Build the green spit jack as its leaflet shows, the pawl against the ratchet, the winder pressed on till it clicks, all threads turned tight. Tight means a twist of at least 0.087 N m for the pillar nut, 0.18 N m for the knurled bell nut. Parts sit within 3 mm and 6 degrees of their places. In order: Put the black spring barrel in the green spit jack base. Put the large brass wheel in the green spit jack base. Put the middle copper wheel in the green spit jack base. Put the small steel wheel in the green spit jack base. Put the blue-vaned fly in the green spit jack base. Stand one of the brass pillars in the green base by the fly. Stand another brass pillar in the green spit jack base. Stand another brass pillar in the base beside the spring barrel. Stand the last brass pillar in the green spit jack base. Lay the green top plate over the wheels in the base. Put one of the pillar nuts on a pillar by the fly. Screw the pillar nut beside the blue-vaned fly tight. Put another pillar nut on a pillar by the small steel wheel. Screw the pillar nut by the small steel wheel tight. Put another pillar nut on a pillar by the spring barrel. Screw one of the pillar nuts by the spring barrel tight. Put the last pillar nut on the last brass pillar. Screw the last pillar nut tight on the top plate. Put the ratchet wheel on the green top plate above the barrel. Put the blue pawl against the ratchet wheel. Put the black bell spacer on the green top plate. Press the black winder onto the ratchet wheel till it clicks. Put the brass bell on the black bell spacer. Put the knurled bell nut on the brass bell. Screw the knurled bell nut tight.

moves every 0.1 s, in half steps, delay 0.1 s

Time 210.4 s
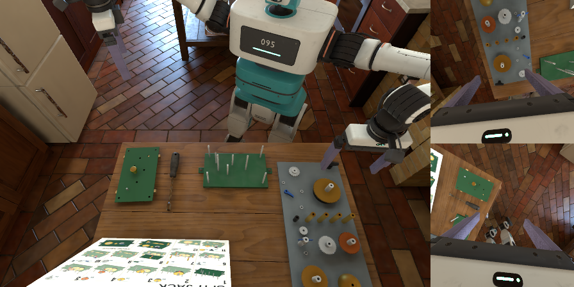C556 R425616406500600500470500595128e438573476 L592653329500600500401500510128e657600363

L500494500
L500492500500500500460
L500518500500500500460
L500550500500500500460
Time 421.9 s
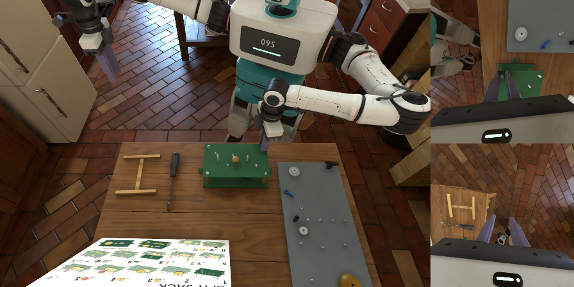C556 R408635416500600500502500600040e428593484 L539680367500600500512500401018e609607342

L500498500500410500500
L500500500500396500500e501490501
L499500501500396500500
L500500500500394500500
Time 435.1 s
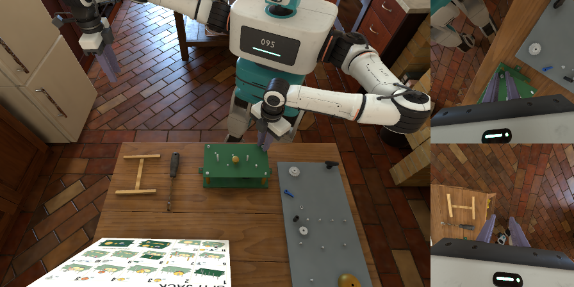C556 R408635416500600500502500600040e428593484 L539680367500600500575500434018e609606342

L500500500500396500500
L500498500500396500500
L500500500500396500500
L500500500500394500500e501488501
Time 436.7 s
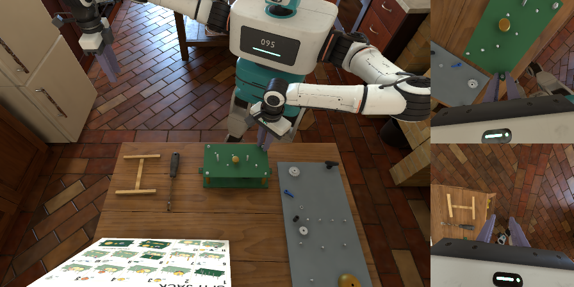C556 R408635416500600500502500600040e428593484 L539680367500600500420500560018e608596344

L500500500500394500500
L500500500500394500500
L500498500500396500500e497482506
L500500500500396500500
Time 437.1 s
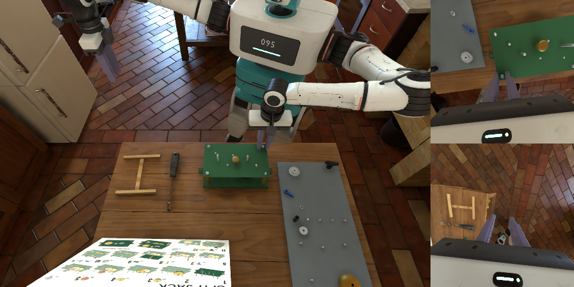C556 R408635416500600500502500600040e428593484 L539680367500600500401500484018e608593345

L500500500500402500482
L500500500500440500500
L500500500500480500500
hold
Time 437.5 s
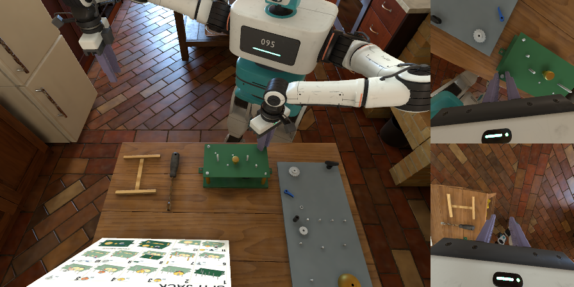C556 R408635416500600500502500600040e428593484 L539680367500600500420500441009e608592345

L500500500500508500500
L500500500500544500500
L500500500500584500500e500508497
L500500500500602500500
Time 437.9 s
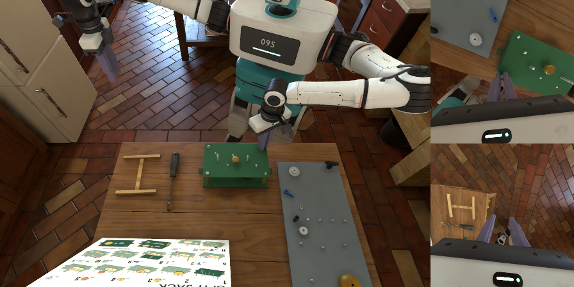C556 R408635416500600500502500600040e428593484 L539680367500600500405500470009e608593345

L500500500500606500500
L500500500500606500500
L500500500500604500500
L500500500500604500500e501508499
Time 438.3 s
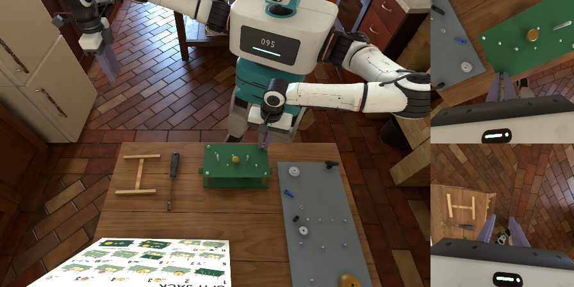C556 R408635416500600500502500600040e428593484 L539680367500600500412500548009e608597344

L500500500500604500500
L500500500500606500500
L500500500500606500500
L500500500500604500500e503508497
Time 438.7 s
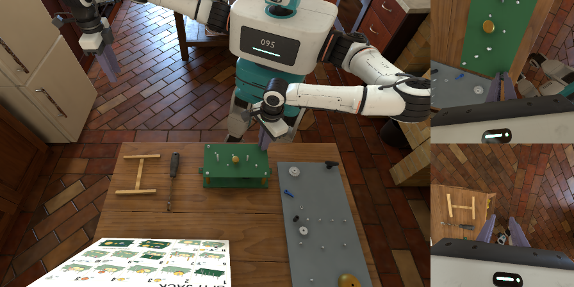C556 R408635416500600500502500600040e428593484 L539680367500600500474500597009e609599343

L500500500500604500500
L500500500500606500500
L500500500500606500500
L500500500501604499500e503506497
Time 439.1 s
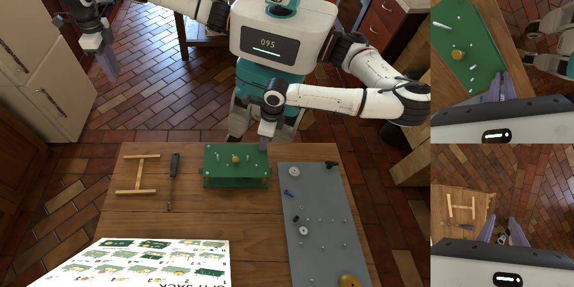C556 R408635416500600500502500600040e428593484 L539680367500600500552500585009e609602343

L500500500501604499500
L500500500500606500500
L500500500500606500500e501506499
L500500500500604500500
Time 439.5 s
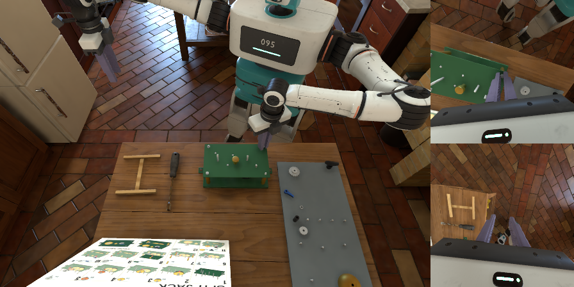C556 R408635416500600500502500600040e428593484 L539680367500600500598500522009e609603342

L500500500500604500500
L500500500500606500500
L500500500500606500500e501506499
L500500500500604500500
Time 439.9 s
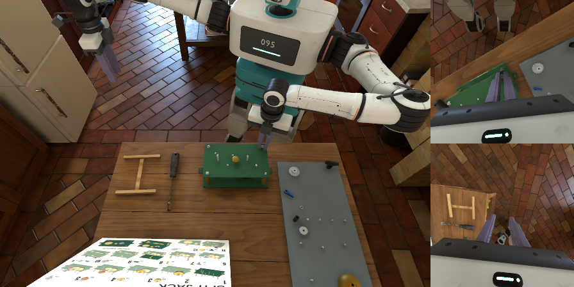C556 R408635416500600500502500600040e428593484 L539680367500600500583500445009e609605342

L500500500500604500500
L500500500500606500500e501506499
L500500500500598500510
L500500500500560500509
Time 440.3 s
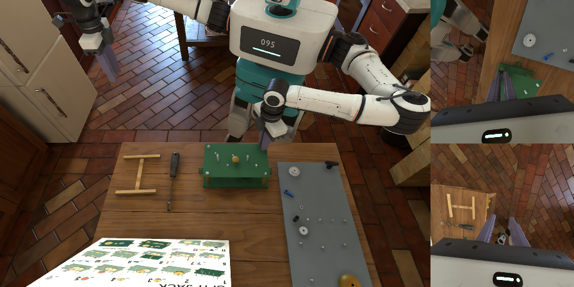C556 R408635416500600500502500600040e428593484 L539680367500600500520500402009e609607342

L500500500500522500500
hold
hold
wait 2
L500500500500454500500
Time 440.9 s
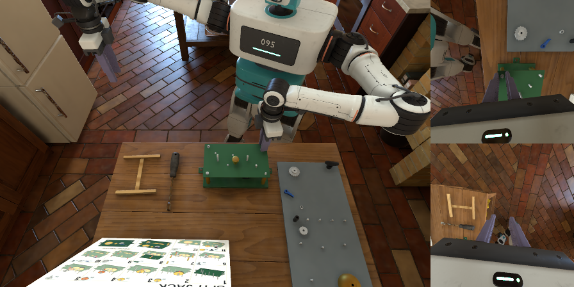C556 R408635416500600500502500600040e428593484 L539680367500600500510500401018e609607342

L500500500500410500500e499492501
L500500500500396500500
L500500500500396500500
L500500500500394500500e497488503
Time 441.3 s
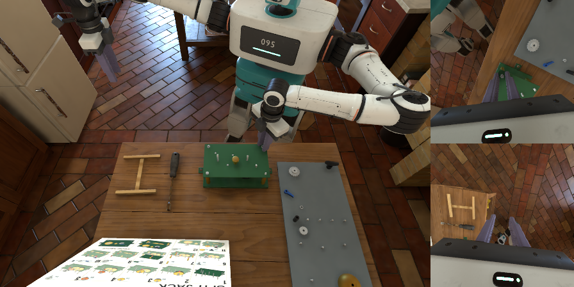C556 R408635416500600500502500600040e428593484 L539680367500600500568500426018e609606342

L500500500500394500500
L500500500500396500500
L500500500500396500500
L500500500500394500500e497488503
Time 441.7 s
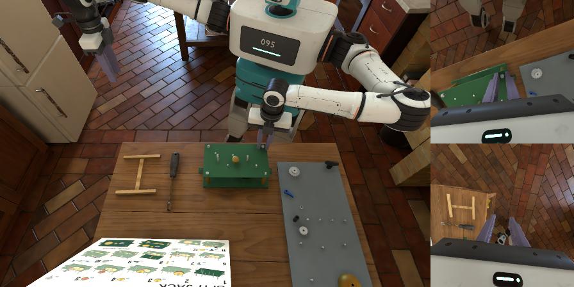C556 R408635416500600500502500600040e428593484 L539680367500600500600500498018e609604342

L500500500500394500500
L500500500500396500500
L500500500500396500500
L500500500500394500500e500486503
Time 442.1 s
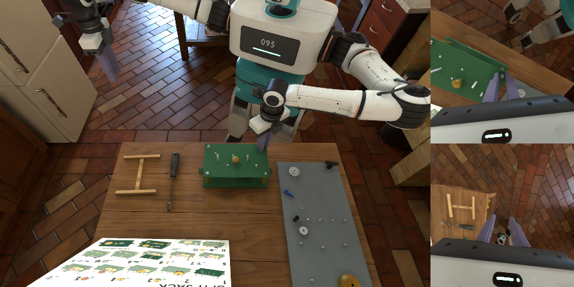C556 R408635416500600500502500600040e428593484 L539680367501600500578500563018e609602342

L500500500499394501500
L500500500499396501500
L500500500500396500500
L500500500500394500500e500486503
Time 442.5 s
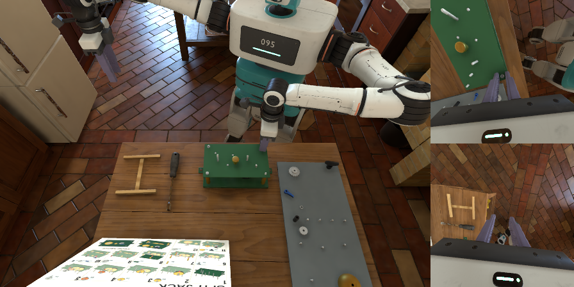C556 R408635416500600500502500600040e428593484 L539680367500600500498500600018e609600343

L500500500500394500500
L500498500500396500500
L500500500500396500500e499484504
L500500500500396500500
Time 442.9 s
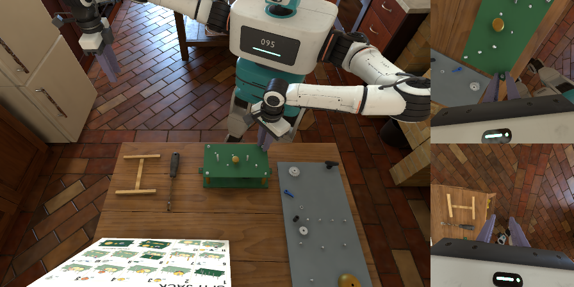C556 R408635416500600500502500600040e428593484 L539680367500600500427500568018e608597344

L500500500500394500500
L500500500500394500500
L500500500500396500500e497482506
L500500500500396500500
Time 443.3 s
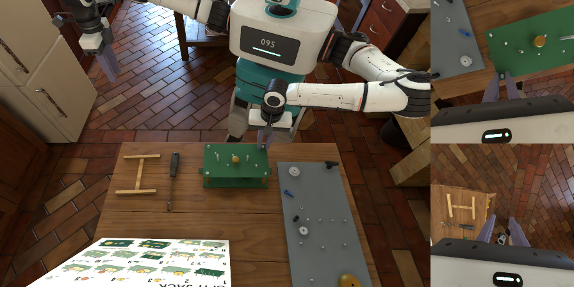C556 R408635416500600500502500600040e428593484 L539680367500600500400500494018e608594345

L500500500500402500482
L500500500500440500500
L500500500500480500500
hold
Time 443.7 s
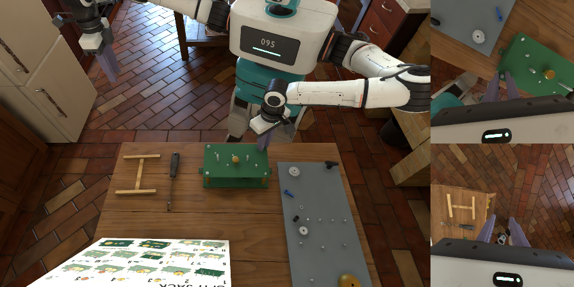C556 R408635416500600500502500600040e428593484 L539680367500600500419500441010e608592345

L500500500500508500500
L500500500500544500500
L500500500500584500500
L500500500500602500500e500510497
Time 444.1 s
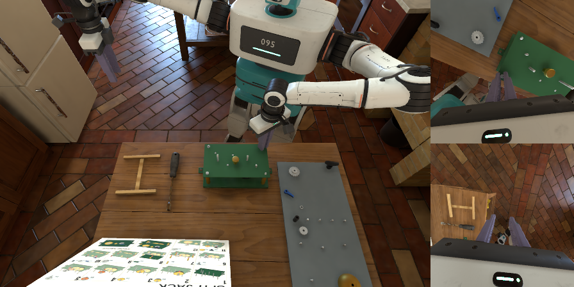C556 R408635416500600500502500600040e428593484 L539680367500600500408500461009e608594345

L500500500500604500500
L500500500500604500500
L500500500500604500500
L500500500500606500500
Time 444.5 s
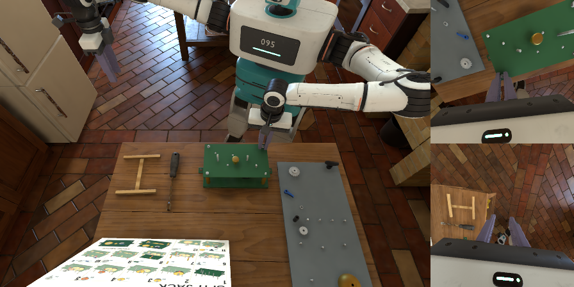C556 R408635416500600500502500600040e428593484 L539680367500600500408500539009e608597344

L500500500500606500500e503508497
L500500500500604500500
L500500500500604500500
L500500500500606500500
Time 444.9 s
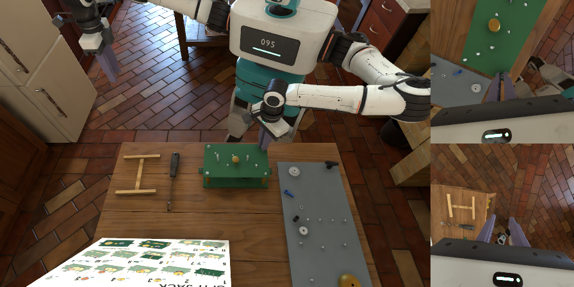C556 R408635416500600500502500600040e428593484 L539680367500600500464500593009e609599343

L500500500500606500500e501506499
L500500500500604500500
L501500499500604500500
L501500499500604500500
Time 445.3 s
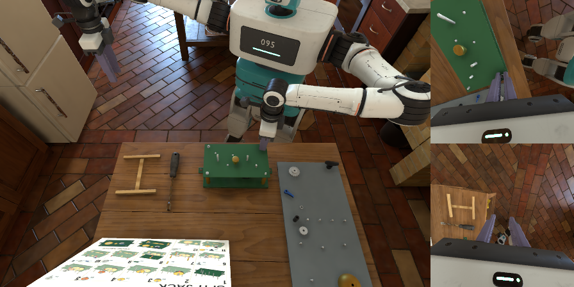C556 R408635416500600500502500600040e428593484 L539680367500600500543500590009e609602343

L501500499500604500500e501506499
L501500499500606500500
L501500499500606500500
L501500499500604500500
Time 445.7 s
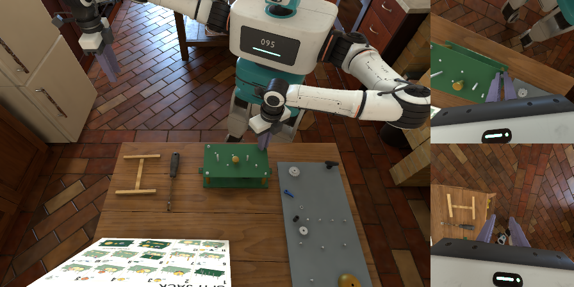C556 R408635416500600500502500600040e428593484 L539680367500600500595500531009e609604342

L500500500500604500500e501504499
L500500500500604500500
L500500500499606499500
L500500500500606500500
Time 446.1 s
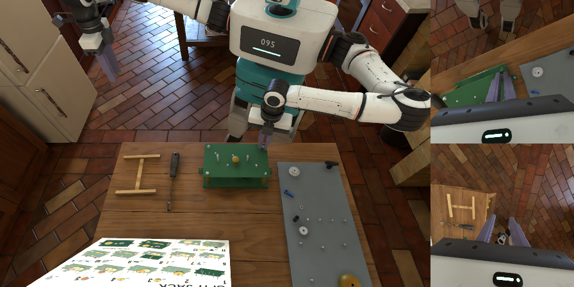C556 R408635416500600500502500600040e428593484 L539680367500600500589500454009e609606342

L500500500500604500500e501506499
L500500500500604500500
L500500500500598500510
L500500500500560500509
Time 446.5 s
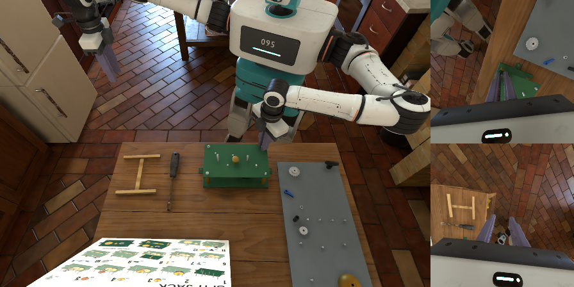C556 R408635416500600500502500600040e428593484 L539680367500600500529500404009e609608341

L500500500500522500500
hold
hold
hold
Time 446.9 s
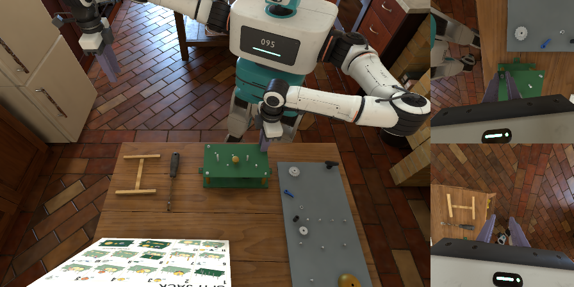C556 R408635416500600500502500600040e428593484 L539680367500600500511500401018e609608341

hold
hold
L500500500500454500500e501488501
L500500500500410500500
L500498500500396500500
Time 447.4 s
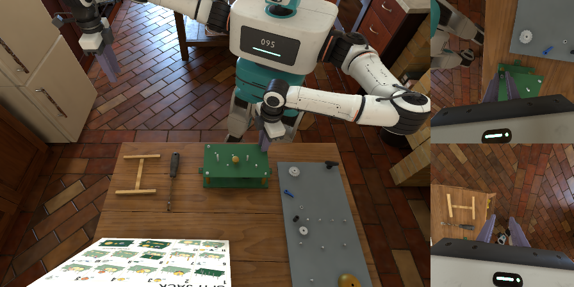C556 R408635416500600500502500600040e428593484 L539680367500600500534500406018e609607342

L500500500500396500500
L500500500500394500500e497488503
L500500500500394500500
L500498500500396500500
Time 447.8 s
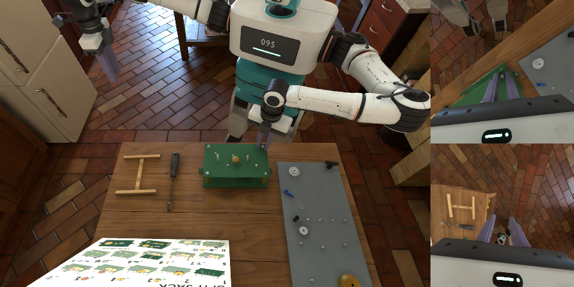C556 R408635416500600500502500600040e428593484 L539680367500600500595500469018e609604342

L500500500500396500500
L500500500500394500500
L500500500500394500500e500486503
L500500500500396500500
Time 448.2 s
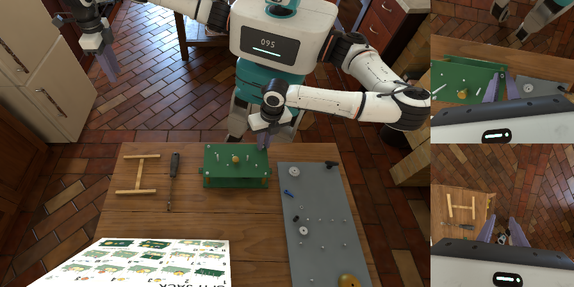C556 R408635416500600500502500600040e428593484 L539680367500600500588500547018e609603342

L500500500500396500500
L500500500500394500500
L500500500500394500500e500486503
L500500500500396500500
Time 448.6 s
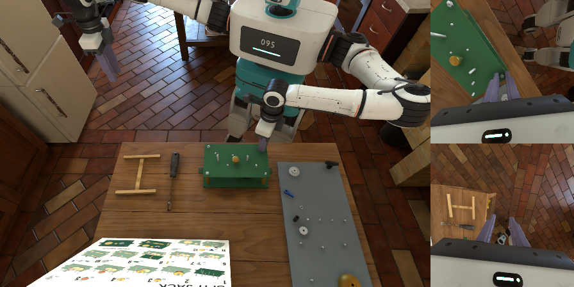C556 R408635416500600500502500600040e428593484 L539680367500600500537500593018e609602343

L500500500499396501500
L500500500500394500500
L500500500500394500500e500486503
L500500500500396500500
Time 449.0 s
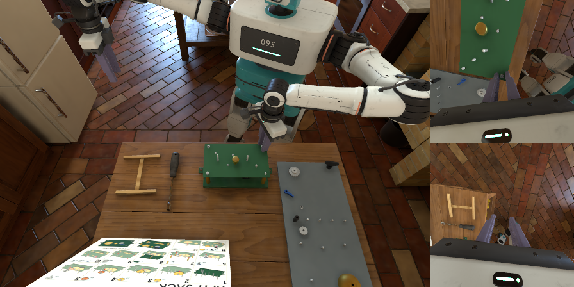C556 R408635416500600500502500600040e428593484 L539680367500600500449500586018e609598343

L500500500500396500500
L500500500500396500500
L500498500500396500500e497482506
L500500500500394500500
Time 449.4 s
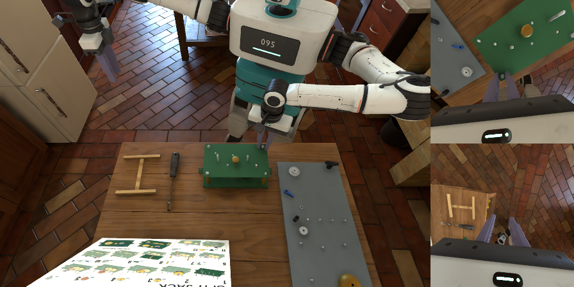C556 R408635416500600500502500600040e428593484 L539680367500600500403500524018e609595344

L500500500500394500500
L500500500500396500500
L500500500500402500482e496480507
L500500500500440500500
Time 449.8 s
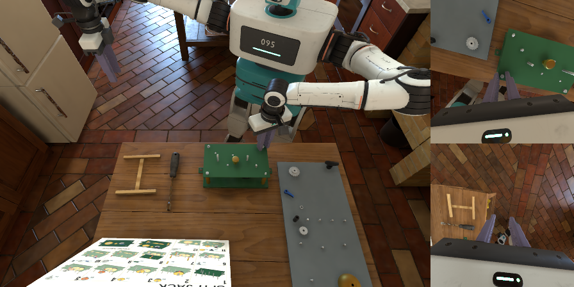C556 R408635416500600500502500600040e428593484 L539680367500600500415500448018e608592345

L500500500500480500500
hold
L500500500501508499500
L500500500501546499500
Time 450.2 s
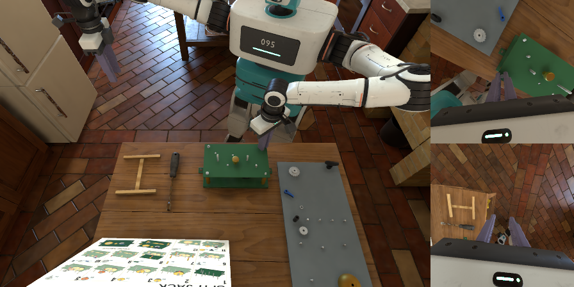C556 R408635416500600500502500600040e428593484 L539680367500600500418500442009e608592345

L500500500500584500500
L500500500500602500500
L500500500500604500500
L500500500500604500500e504510496
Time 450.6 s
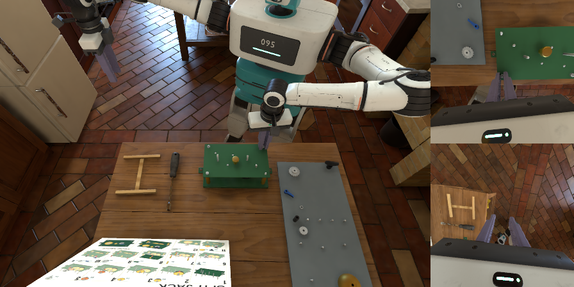C556 R408635416500600500502500600040e428593484 L539680367500600500400500510009e608595344

L500500500500606500500
L500500500500606500500
L500500500500604500500
L500500500500604500500e506506497
